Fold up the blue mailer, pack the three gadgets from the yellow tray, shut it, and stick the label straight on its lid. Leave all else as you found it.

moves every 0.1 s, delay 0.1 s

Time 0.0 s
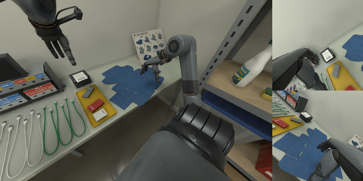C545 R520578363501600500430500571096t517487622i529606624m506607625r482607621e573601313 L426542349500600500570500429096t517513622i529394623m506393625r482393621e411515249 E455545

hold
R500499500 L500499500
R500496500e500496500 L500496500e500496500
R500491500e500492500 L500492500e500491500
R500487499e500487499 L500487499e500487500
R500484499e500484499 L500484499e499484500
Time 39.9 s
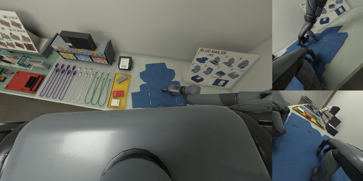C569 R569689321487599508412484546030t517515608i527577609m506544575r487540567e621570270 L555690279516599501469506405029t518485608i527423609m506456575r487460567e455616250 E497569

L500502506
Rt506493498 L500502507
Rt505493498 L500503509t498498500
Rt505494498 L501501501
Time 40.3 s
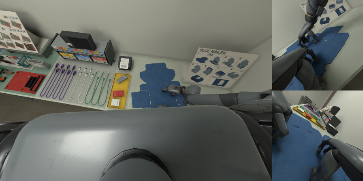C569 R569689321487599508413484546031t519514608i527577609m506544575r487540567e621570270 L555690281516599501469506405031t518487608i527423609m506456575r487460567e455616251 E497569

Rt504494498 L501502500
Lt498497499
Rt503494498
Lt499498499
Rt503493498
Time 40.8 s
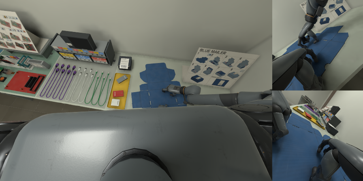C569 R569689321487599508413485546030t519515608i527577609m506544575r487540567e621570270 L555690280515599501469506405029t517485608i527423609m506456575r487460567e455617251 E497569

Rt503493499 L500502504t499498499
Rt502493499 L500502506
L499499508
L499494508t499498499
L500487509
L501482510
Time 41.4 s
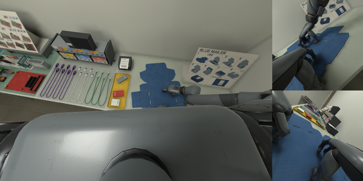C569 R569689321487599508413484546030t518515608i527577609m506544575r487540567e621570270 L555689281516599501469506405030t518486609i527423609m506456575r487460567e454617251 E497569

L501479513t499496498
L500478517t499497498
Rt502493499 L499479518t500501500
L499482521t501502501e495499512
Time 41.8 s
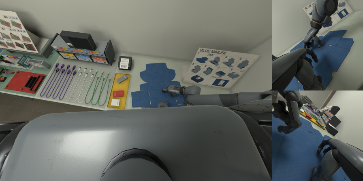C569 R569689320487599508413485546030t518515608i527577609m506544575r487540567e621570270 L554680285516599502469506405027t517483607i527423609m506456575r487460567e451617252 E497569

L499486524e497498514
L499491527
R503514494 L499497528
L498504527
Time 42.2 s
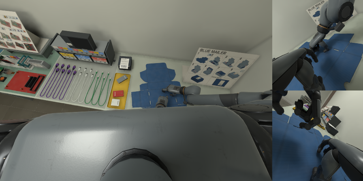C569 R569689320487599508413485546030t518514608i527577609m506544575r487540567e621570270 L553674294515599502469506405029t517485608i527423609m506456575r487460567e450616257 E497569

L499509524
L499511522
L500510518
R502514494 L500506510
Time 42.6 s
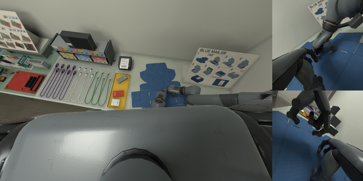C569 R569689320487599508413485546030t518514608i527577609m506544575r487540567e621570270 L552676304515599502469506405029t517485608i527423609m506456575r487460567e450615261 E497569

Rt501494499
L501501501
hold
hold
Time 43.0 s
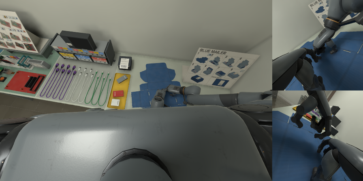C569 R568689320487599508413485547030t517515608i527577609m506544575r487540567e621570270 L552678307515599502469506405029t517485608i527423609m506456575r487460567e451615262 E497569

Rt502493500
hold
L502502501
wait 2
L503494485e497501496
L505489468e496503489
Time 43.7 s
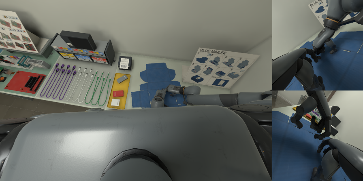C569 R568689320487599508413485547031t517514608i527577609m506544575r487540567e621570270 L552678307515599502469506405029t517485608i527423609m506456575r487460567e451615262 E497569

L506493458e499504482
L508500454e502505479
L508508454501500501500e505504479
Rt503494500 L507516457e507503481
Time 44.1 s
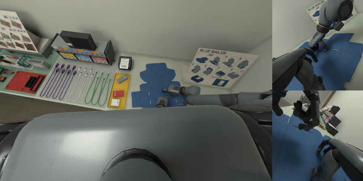C569 R568689320487599508413485547031t517514608i527577609m506544575r487540567e621570270 L554675290516599502469507405029t517485608i527423609m506456575r487460567e450616255 E497569

L505525471
L503531486
L502529496
L501522501
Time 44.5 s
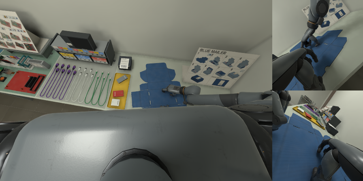C569 R568689320487599508413485547030t517514608i527577609m506544575r487540567e621570270 L555684277515599503469508405029t517485608i527423609m506456575r487460567e454617249 E497569

Rt503493499 L501512502
L501504502
hold
hold
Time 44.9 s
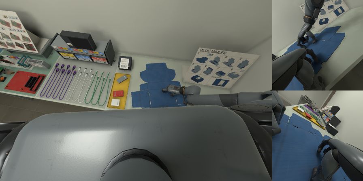C569 R568689320487599508413485546031t517514608i527577609m506544575r487540567e621570270 L556690276515599503469507405029t517485608i527423609m506456575r487460567e455617249 E497569

L501502503
L501502504
L501502505
L500502506t499500500
L500502507
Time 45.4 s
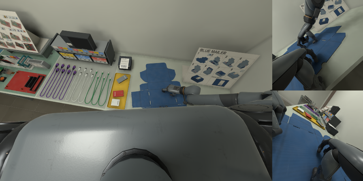C569 R568689320487599508413485546031t517514608i527577609m506544575r487540567e621570270 L556690277515599503469507405029t518485608i527423609m506456575r487460567e455617249 E497569

L500502506
L501502506
L500502506
L500502506
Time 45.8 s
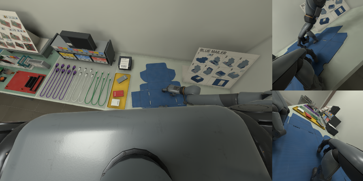C569 R568689320487599508413485546031t517514608i527577609m506544575r487540567e621570270 L555690279515599503469507405029t517485608i527423609m506456575r487460567e455617250 E497569

L500502505
L500502506
L500502506
L500502507
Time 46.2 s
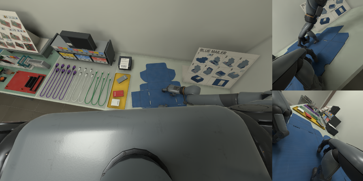C569 R568689320487599508413485546031t517514608i527577609m506544575r487540567e621570270 L555690280515599502469507405029t518485608i527423609m506456575r487460567e455617250 E497569

L500502508
L500502509t498498500
L502501502500500500500
L501503501t497496499
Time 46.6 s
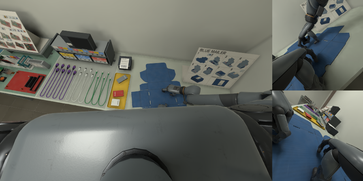C569 R568689321487599508413484546031t517514608i527577609m506544575r487540567e621570270 L555690282515599502469507405032t519488609i527423609m506456575r487460567e455617251 E497569

hold
Lt498497499
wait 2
L500502505
L500497506
